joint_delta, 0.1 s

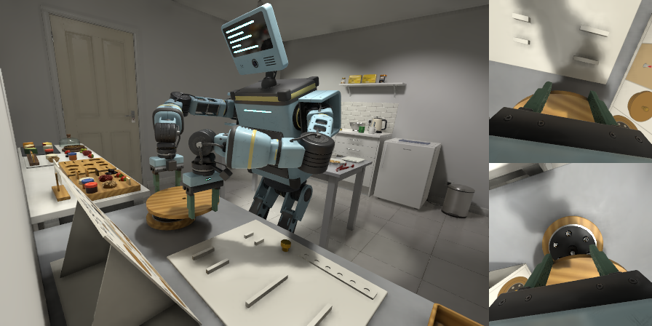R joints 115 10 -113 72 -78 71 148, 551 -46 916, 0 0 -100, -100 -2 0, 70. L joints 91 34 -74 84 74 -94 -42, 550 202 920, 0 0 -100, 100 -1 0, 70. Torso joints 462. Base. Camera 900 751 1237, -66 -71 -25, -74 67 5

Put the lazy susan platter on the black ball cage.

R499497507501505490514499 L497498506505508509508499 B501471486
